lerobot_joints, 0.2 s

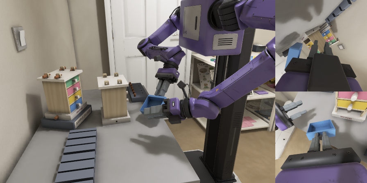R joints 53 11 82 117 -15 88 53, 319 160 104, 49 51 -71, 59 -79 -16, 14. L joints 66 96 55 124 -110 39 101, 397 310 93, 85 -45 -29, 50 49 72, 24. Torso joints 791. Base. Camera 520 936 428, -12 -92 -36, -99 14 -3
{"right_j1.pos": 52.6, "right_j2.pos": 10.8, "right_j3.pos": 81.9, "right_j4.pos": 117.3, "right_j5.pos": -15.0, "right_j6.pos": 87.5, "right_j7.pos": 53.2, "right_grip.pos": 14, "left_j1.pos": 65.6, "left_j2.pos": 96.2, "left_j3.pos": 55.1, "left_j4.pos": 123.6, "left_j5.pos": -110.5, "left_j6.pos": 39.3, "left_j7.pos": 100.8, "left_grip.pos": 26, "t1.pos": 791.1, "forward.pos": 0.0, "left.pos": 0.0, "turn_left.pos": 0.0}

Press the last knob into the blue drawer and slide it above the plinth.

{"right_j1.pos": 50.3, "right_j2.pos": 8.5, "right_j3.pos": 74.0, "right_j4.pos": 114.1, "right_j5.pos": -36.7, "right_j6.pos": 94.8, "right_j7.pos": 60.8, "right_grip.pos": 0, "left_j1.pos": 65.5, "left_j2.pos": 96.1, "left_j3.pos": 55.1, "left_j4.pos": 123.5, "left_j5.pos": -110.5, "left_j6.pos": 39.4, "left_j7.pos": 100.8, "left_grip.pos": 26, "t1.pos": 791.2, "forward.pos": 0.0, "left.pos": 0.0, "turn_left.pos": 0.0}
